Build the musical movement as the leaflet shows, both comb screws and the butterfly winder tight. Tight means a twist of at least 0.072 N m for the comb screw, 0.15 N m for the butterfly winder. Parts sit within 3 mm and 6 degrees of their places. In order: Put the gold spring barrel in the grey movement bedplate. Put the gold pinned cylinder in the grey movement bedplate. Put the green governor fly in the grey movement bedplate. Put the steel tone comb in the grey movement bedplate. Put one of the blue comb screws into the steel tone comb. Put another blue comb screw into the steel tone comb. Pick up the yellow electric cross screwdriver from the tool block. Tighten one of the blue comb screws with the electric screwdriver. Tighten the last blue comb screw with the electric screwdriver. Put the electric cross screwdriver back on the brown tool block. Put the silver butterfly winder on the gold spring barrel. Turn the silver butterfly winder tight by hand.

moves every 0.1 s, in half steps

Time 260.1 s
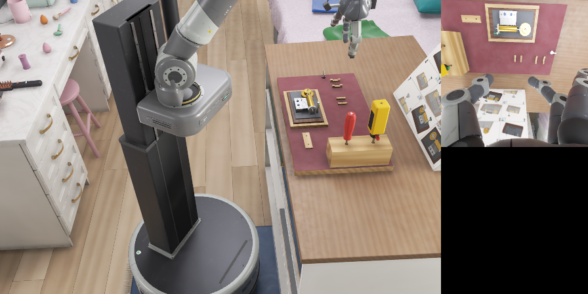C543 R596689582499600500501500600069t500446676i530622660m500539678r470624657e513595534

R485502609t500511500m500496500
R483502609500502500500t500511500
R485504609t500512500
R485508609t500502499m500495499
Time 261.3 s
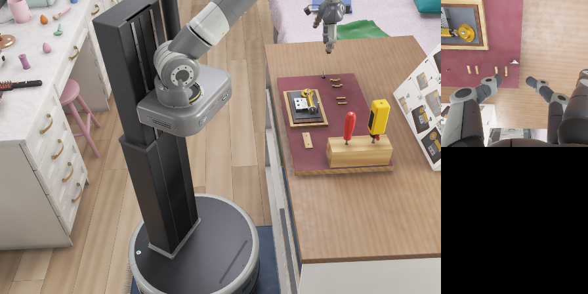C543 R590719626499600499502501600047t500464676i530624658m500534678r470625657e526614560

R500586498
R498586498502500498500
R498582498
R500562498
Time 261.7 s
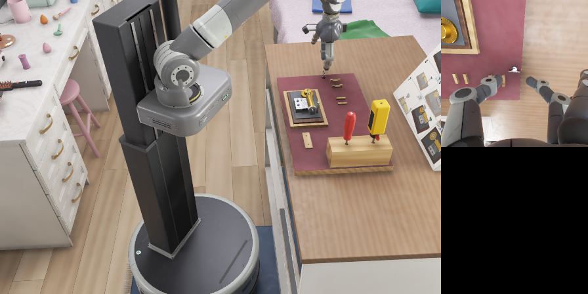C543 R589737626500600499502501600048t500463676i530625657m500534678r470625657e531621562

R500542498
R500522500
R500506500
hold
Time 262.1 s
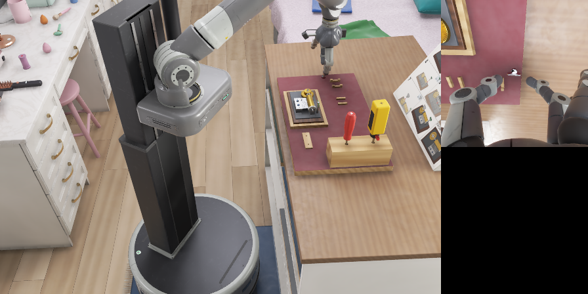C543 R590740626500600500502500600048t500463676i530625657m500534678r470625657e532624562

hold
hold
hold
R500512500
R500526500500502500500
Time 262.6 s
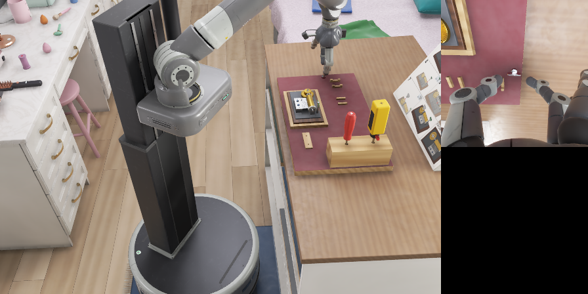C543 R590741626500600500502500600048t500463676i530625657m500534678r470625657e532624562

R500534500
R500534500
R500528498
R500520498t500504500m500496500
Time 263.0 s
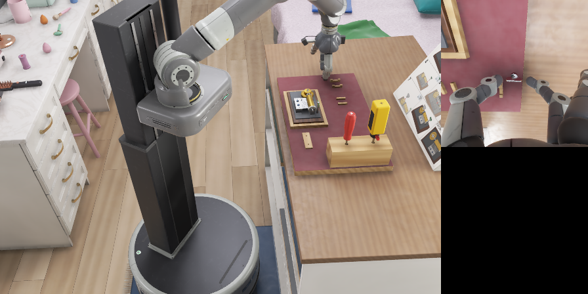C543 R590748626500600500503500600048t500463676i530625657m500534678r470625657e534628564

R500512500t500512500m500488500
Rt500512500m500488500
Rt500502500m500498500
Rt500506498i500497503m500492497r500498502
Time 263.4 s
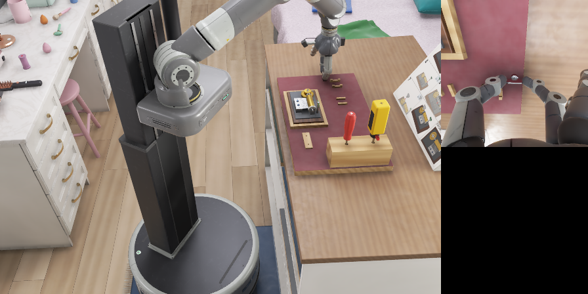C543 R590749626500600500503500600031t500472676i530625657m500526679r470625657e534629564

Rt500511496i500493506m500483494r500494505
Rt500515495i500493506m500478492r500491508
R498500498i500492506r500492507
R497486496500502500500i500492506r500492506
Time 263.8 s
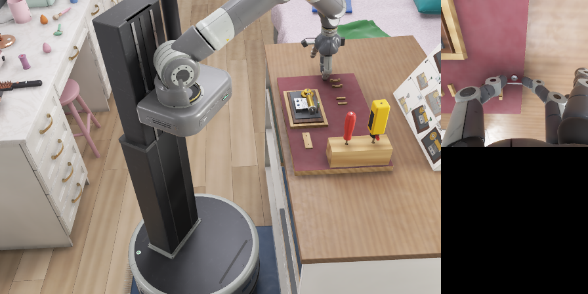C543 R590749626500600500503500600028t500473675i530617663m500524677r470617663e534628564

R494470489500508500500i500492506m500479493r500492506
R479464467500528500500i500492505r500494504
R464466440500548500500i500492505
R451464420500562502500i500492505
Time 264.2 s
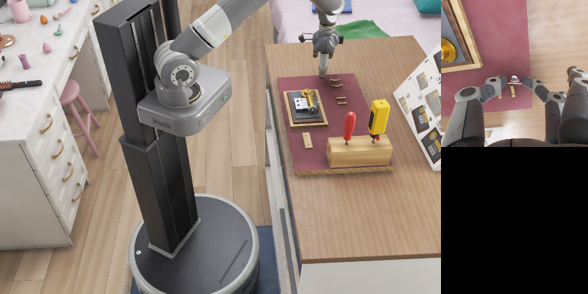C543 R585742618500600500524500597028t500473675i530607670m500524678r470606672e530618559

R446460411500572502500i500492505
R442460405500576500500
R443462407500574500500
R449468418500566502500
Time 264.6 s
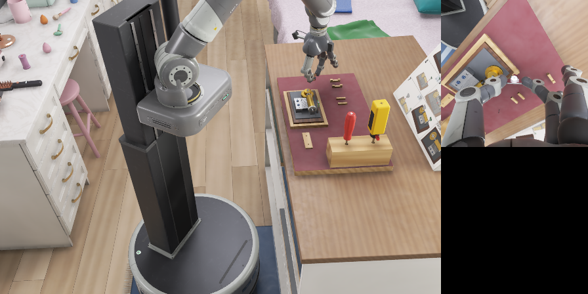C543 R573733598501600501573499569028t500473675i530600675m500524678r470604673e516600549

R460480434499552504500
R478506464498530502500
R494526489498510502500
R500522500
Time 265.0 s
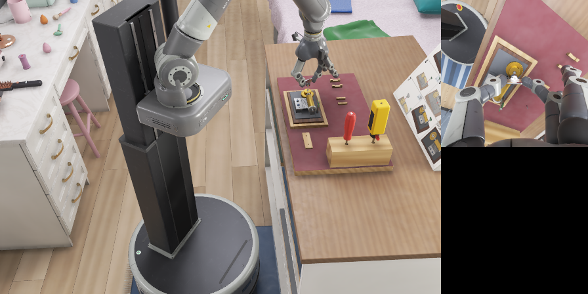C543 R567732589500600501588500547028t500473675i530599675m500524678r470604673e511595546

hold
R498502500
hold
hold
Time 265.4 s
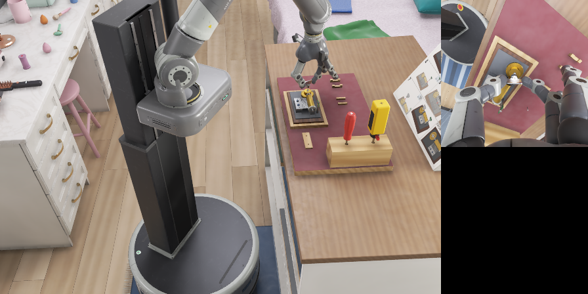C543 R567733589500600500588500548028t500473675i530599675m500524678r470604673e512596547

R500508500502500498500
R498512498503500495500
R498512498
R498514500502500498500
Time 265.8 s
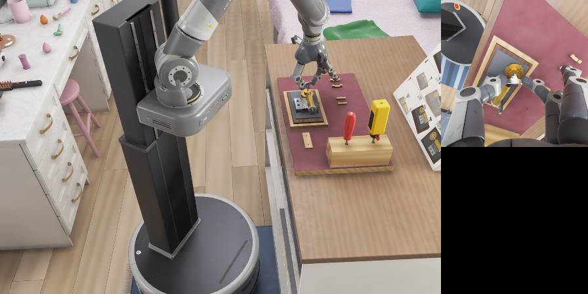C543 R567735589502600502588498548028t500473675i530599675m500524678r470604673e512596547

R500514500
R500512500
hold
hold
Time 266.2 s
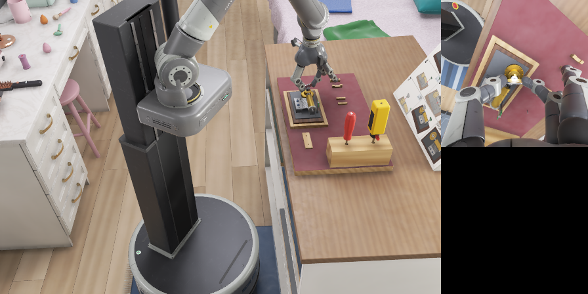C543 R567737589502600502588497548028t500473675i530599675m500524678r470604673e512597547

R498502500
hold
Rt500510497m500484495r500503498
Rt500503499m500494498r500501499
Rt500499500m500501500r500501500
Rt500498500m500502500r500501499
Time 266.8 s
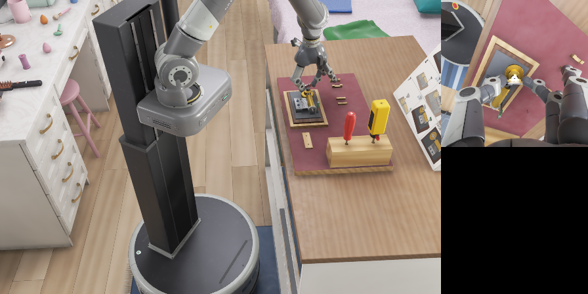C543 R567737589502600502588497548031t500472675i530599675m500527678r470602674e512596547

Rt500496500m500502500
Rm500502500r500501500
Ri500503498m500503500
Ri500506497m500502500r500503498
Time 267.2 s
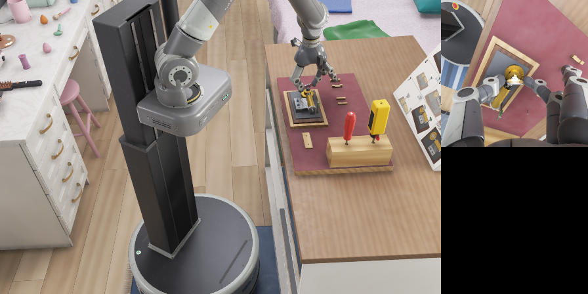C543 R567737589502600502588497548037t500469676i530601674m500529678r470604673e512596547

R500502500t500499500i500514491r500513491
R491494508498492502500t500499500i500514491r500513491
R482486514497484505500i500511492r500513491
R478486504496482503500i500511492r500510492
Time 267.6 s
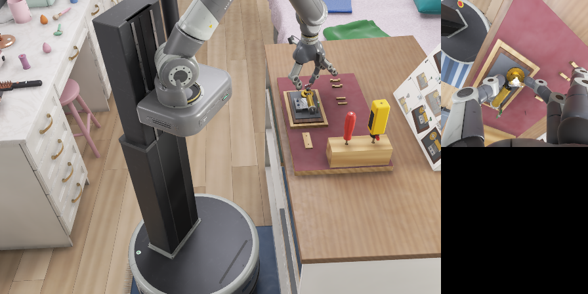C543 R564735591500600501584499554039t500468676i530616665m500530678r470619662e512596547

R480490490498484500500i500509493r500507494
R499496476500486500500i500507494r500505496
R518500468500486500500
R517502462500488502500i500502498m500501500
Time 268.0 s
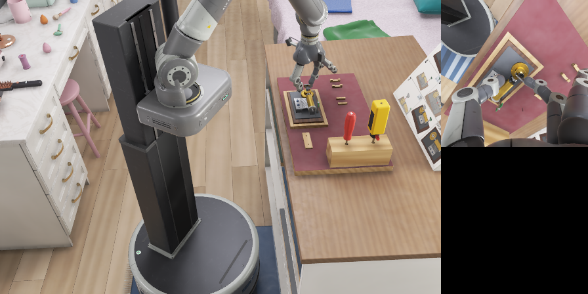C543 R565734585501600500577499564039t500468676i530622660m500530678r470624658e510594544

R502504459500490502500i500504497
R483504465500488500500
R469502478498488500500i500502498
R465504499498488500500m500495499
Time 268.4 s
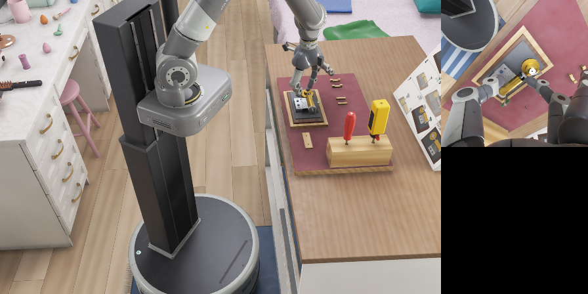C543 R561734579500600500571500571044t500468676i530625657m500535679r470624657e508592540

R469504516500488500500m500494499
R482504530500488500500m500494499
R499504537500488500500
R520504531498488502500
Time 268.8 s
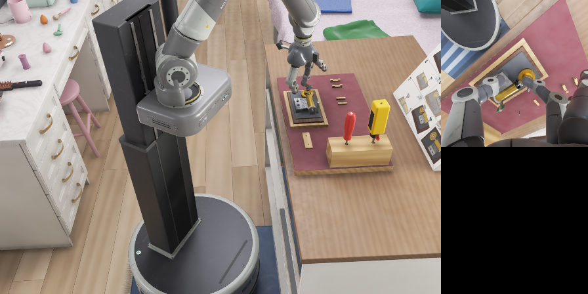C543 R559734585500600500564499577034t500468676i530625657m500525677r470624657e508592542

R534504518498488502500m500504501
R541504500500488500500
R537504482502488500500m500508502
R526504464502488500500m500509502
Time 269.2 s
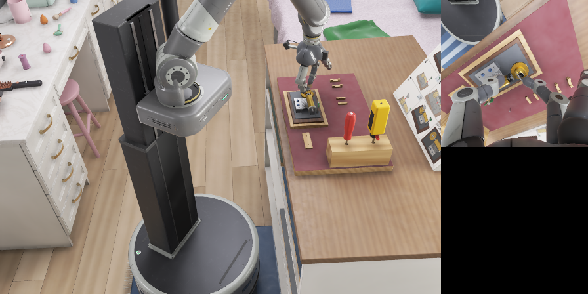C543 R566734585500600501556500583038t500468676i530625657m500530678r470624657e512595541

R507504456500488500500m500506502
R486502462500488498500m500502501
R471502475500488500500
R466504494498490500500m500495499
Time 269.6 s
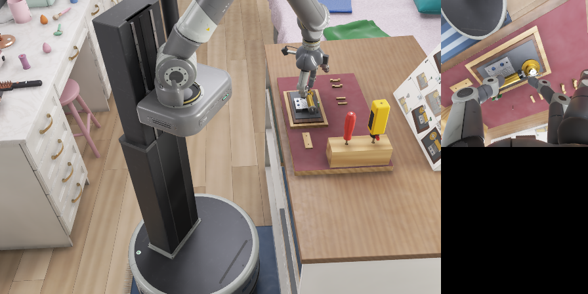C543 R563734578501600501548499588048t500468676i530625657m500539680r470624657e510593537

R466504515498488500500m500492499
R474506532498486502500m500492499
R494504540500486500500m500497500
R517504533500486500500
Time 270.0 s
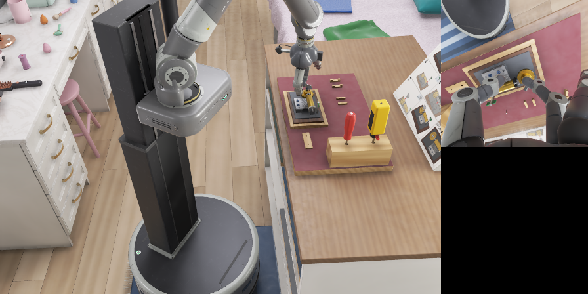C543 R560734584501600500539499592034t500468676i530625657m500526677r470624657e510593539

R533504522500488502500m500503500
R540504504500488502500m500505501
R540504486500488500500m500508502
R528502468500488498500m500507502
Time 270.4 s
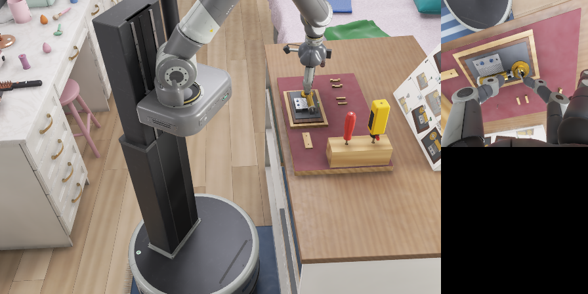C543 R568734584500600500530500595040t500468676i530625657m500531678r470624657e515597539

R512502459500488498500m500504501
R491504463500488500500
R475504474500490500500m500497499
R466504493500490500500m500494499
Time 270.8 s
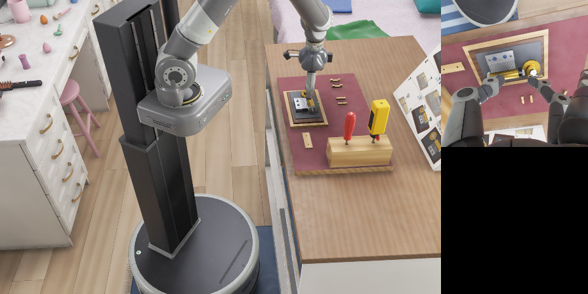C543 R566734577501600501522499598046t500468676i530625657m500537679r470624657e513595534

R463504509498488500500m500492498
R471504530498486502500m500495499
R492502540500486500500
R515504536500486500500m500502501
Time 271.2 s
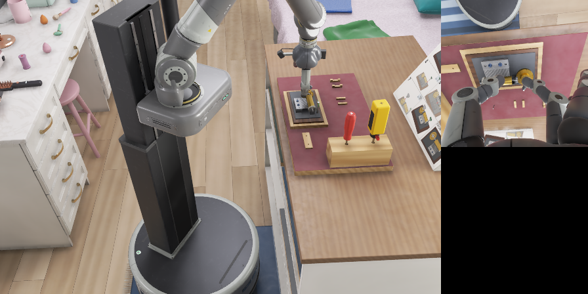C543 R562734583500600500512500599034t500468676i530625657m500525676r470624657e512594536

R529504525500488500500m500504502
R538504509500488500500m500506502
R543502491500488500500m500508502
R531504473500488500500m500506502
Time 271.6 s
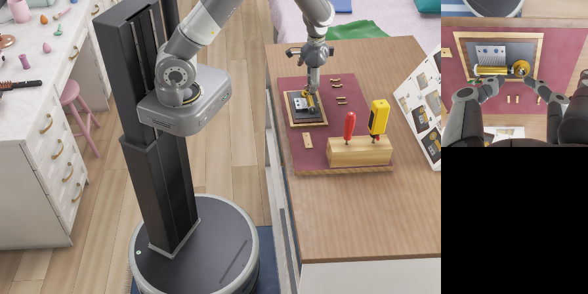C543 R570734584500600500502500600042t500468676i530625657m500533678r470624657e517598536

R515504462500488500500m500503501
R493502465500488500500m500499500
R478502472500490500500m500496499
R467504488500490500500m500493499
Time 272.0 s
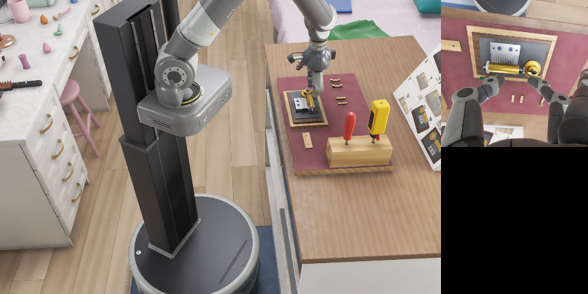C543 R569734577501600501493499600046t500468676i530625657m500537679r470624657e515597532

R460504506498488500500m500491498
R466506525498486500500m500495499
R487504539500486500500
R510504539500486502500m500502501
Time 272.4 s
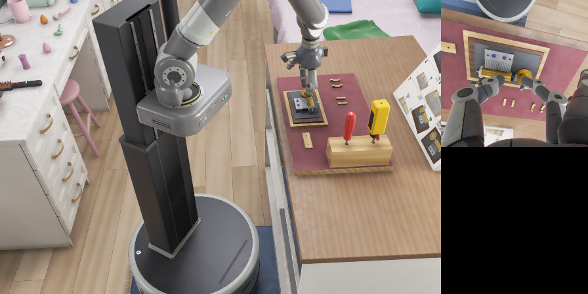C543 R564734583500600500483500599033t500468676i530625657m500524676r470624657e514596533

R524504530500488500500m500506501
R520502516500492500500m500507502
R511502506500498500500m500508502
R504504501m500506502
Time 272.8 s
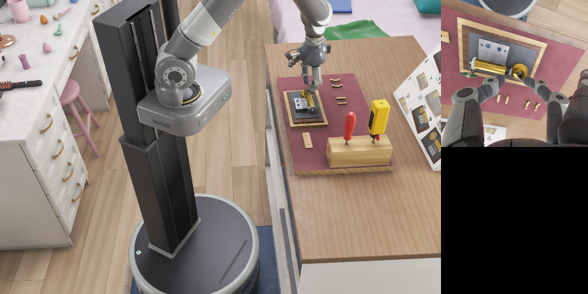C543 R567734586500600500479500598040t500468676i530625657m500531678r470624657e517598535

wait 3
R500502498m500498499
R502502498
Rm500497499
hold
hold
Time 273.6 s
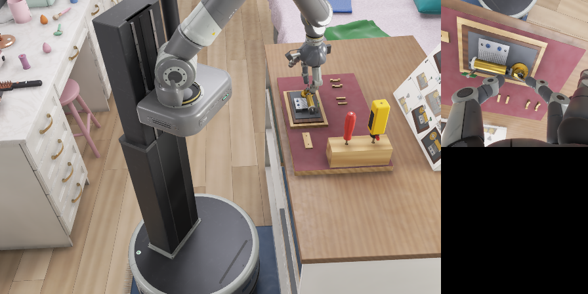C543 R568734586500600500479500598042t500468676i530625657m500533678r470624657e517599535

R498508502500516500500t500504500m500499499
R497514507500532500500
R498516509500536500500t500504500
R500512510500534500500t500504500m500501500
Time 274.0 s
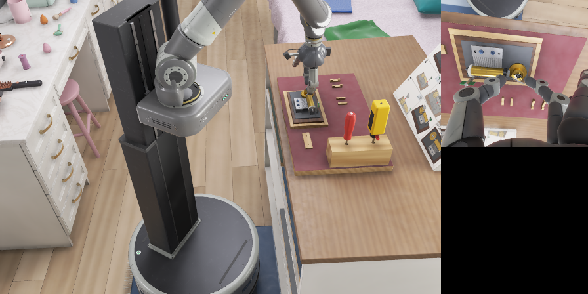C543 R567736587500600500498500600038t500471676i530625657m500532678r470624657e518599537

R500506508500534500500t500504500
R498502509500540500500t500504500
R497502505500566500500t500504500
R498502502500592500500t500501500m500498500
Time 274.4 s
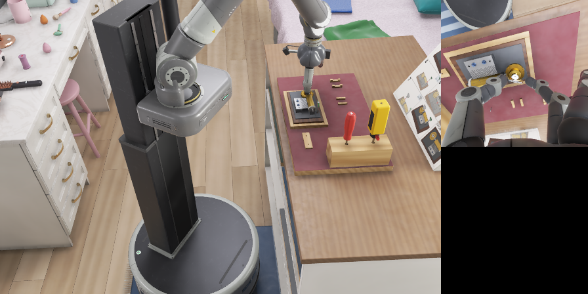C543 R567737588500600500536500593036t500474676i530625657m500533678r470624657e517599541

R498502502500602500500t500509497i500496504m500486497r500497503
R499502504500604500500t500517494i500493506m500474492r500493506
R501500504500604498500t500523490i500493506m500468487r500493506
R501500504500604498500i500492506r500492506
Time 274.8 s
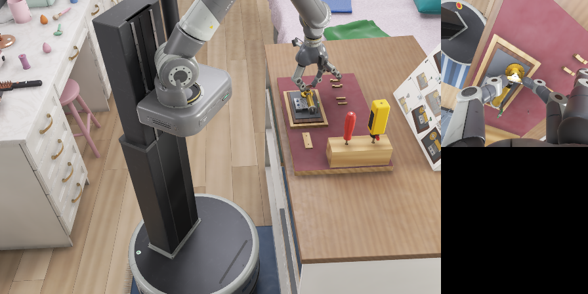C543 R567737588500600500592500539022t500478675i530619662m500523676r470619662e513597548

R499500504500604500500t500523491i500492506m500471488r500492506
R500500500500604500500t500517494i500492506m500483495r500492506
R500500500500604500500t500517494i500492505r500492505
R500502502500596500500t500518493i500492505m500481493r500493505
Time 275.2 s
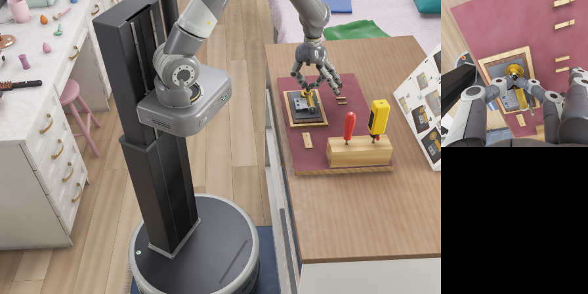C543 R567737588500600500592500460004t500486673i530610669m500513673r470610669e509596555

R502502502500560500500t500519492i500493504m500479491r500495503
Ri500493504r500496502
R502504500i500494503r500499500
Ri500495502r500498501
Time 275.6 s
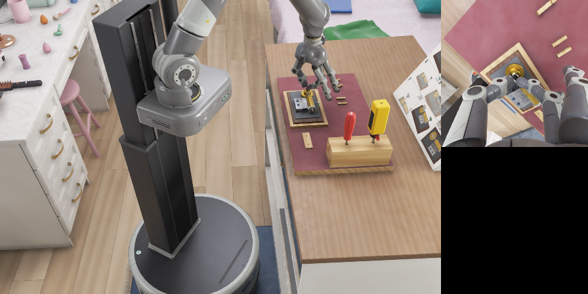C543 R567737589500600500578500438004t500487674i530601674m500513674r470604672e508596557

Rt500514493i500498501m500483493r500497501
R502504500500490500500t500505498i500502499m500494498r500499501
R502502500500480500500t500499500i500503499m500501500r500501500
R502502500500486500500t500498500m500502500
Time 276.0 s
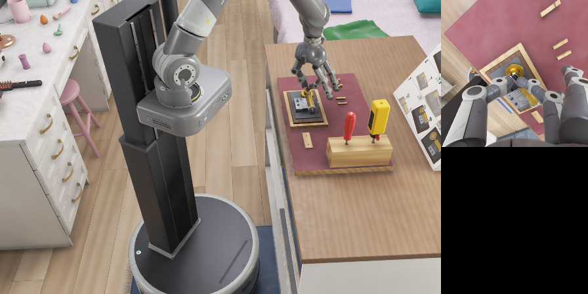C543 R567736589500600500583500444005t500486674i530601674m500514674r470603673e508596557

R502498500t500497500m500503500
R500484500t500497500m500503500
R500470500
R495454495t500497500i500503498m500500501r500503498
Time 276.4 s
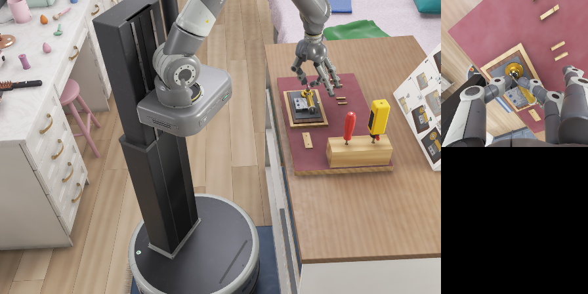C543 R567733589500600500584500445011t500482674i530602674m500517674r470604673e506595555

R488440490t500492501i500513492m500505502r500510493
R473430477t500483501i500515490m500515503r500511493
R460426465t500478501i500514490m500521502r500512491
R455428460500500500500i500510492m500518502r500511491
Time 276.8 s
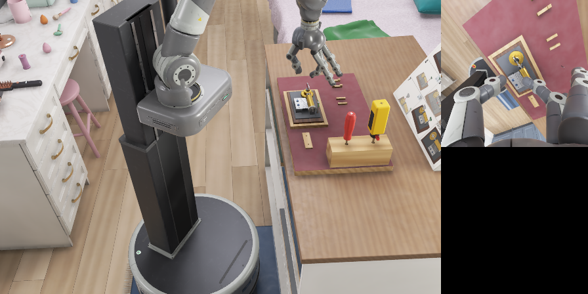C543 R562717584500600500584500445038t500468675i530616664m500530677r470615665e494586549

R456436462i500508493r500509492
R466454472t500495500r500507494
R480472482i500503497
R492490489
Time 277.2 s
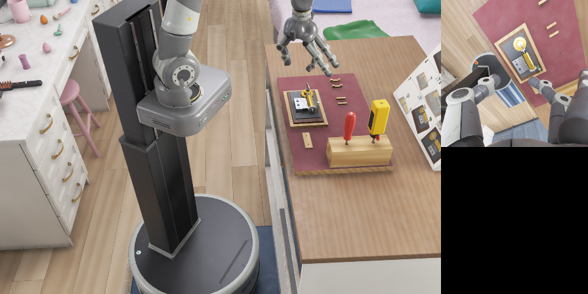C543 R554706577501600500584499446058t500458676i530623658m500540678r470624657e482580542

Ri500501499
R500502500
hold
hold
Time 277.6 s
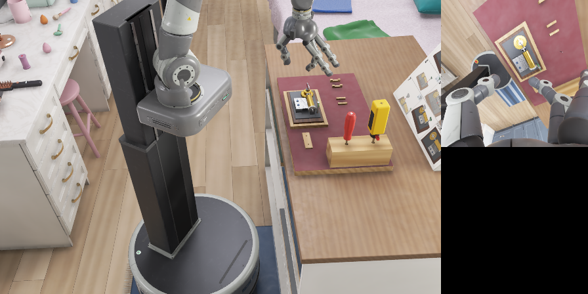C543 R554705577500600500584500445059t500458676i530624657m500540678r470625657e481580542

hold
hold
hold
hold
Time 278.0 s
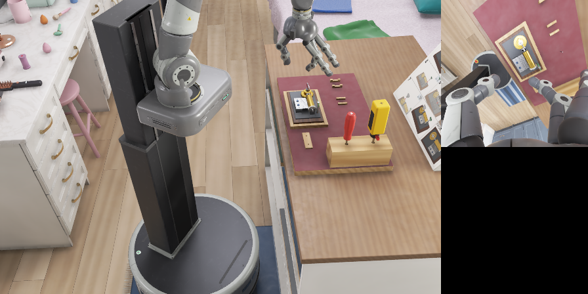C543 R554705577500600500584500446059t500458676i530624657m500540678r470625657e482580542

hold
hold
hold
hold
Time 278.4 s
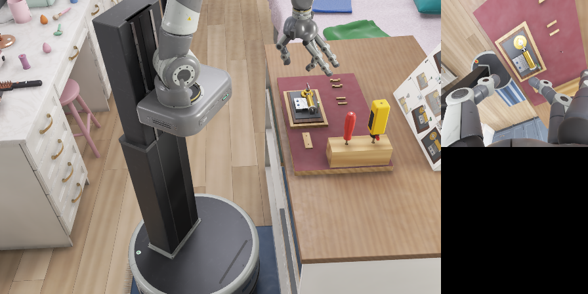C543 R554705577500600500584500446059t500458676i530624657m500540678r470625657e482580542

done
